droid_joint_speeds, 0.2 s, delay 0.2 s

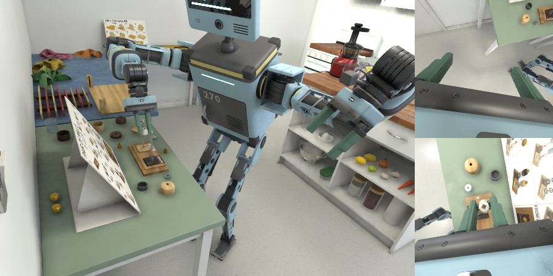R joints 127 38 -97 108 -84 57 3, 515 -62 185, 19 45 -87, 92 -39 0, 24. L joints 117 67 -40 69 96 -115 -40, 497 527 389, 33 -39 -86, -76 -65 0, 110. Torso joints 404. Base. Camera 1127 622 678, -73 -48 -49, -60 80 11

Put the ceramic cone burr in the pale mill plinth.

[-0.11, 0.50, 0.09, 0.10, 0.57, 0.41, -1.47, 1.00, -0.03, 0.01, -0.01, 0.01, 0.01, 0.02, -0.01, 0.00, 0.007, 0.000, 0.000, 0.00]
